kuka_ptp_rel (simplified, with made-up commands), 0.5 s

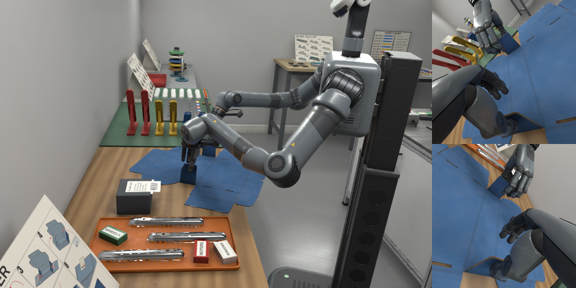R joints 25 43 -34 103 66 -57 -36, 571 -120 74, 15 3 -99, 32 94 8, 51, tips 16 12 124, 27 80 125, 6 80 125, -16 80 121. L joints 23 34 -28 100 63 -65 -41, 575 106 74, 14 -4 -99, -28 96 -8, 51, tips 17 -13 123, 27 -80 125, 6 -80 125, -16 -81 121. Torso joints 703. Base. Camera 173 1364 693, 22 -90 -37, -97 -26 5

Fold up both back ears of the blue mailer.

R: PTP_REL {A1 2.45, A2 -6.36, A3 -6.80, A4 -5.30, A5 -8.93, A6 1.89, A7 4.08}
R: GRIP(49.4)
L: PTP_REL {A1 1.87, A2 -5.20, A3 -6.79, A4 -4.86, A5 -8.10, A6 3.49, A7 3.26}
L: GRIP(49.1)
L: SET_thumb({thumb_x -0.2, thumb_y -1.2, thumb_z 1.0})
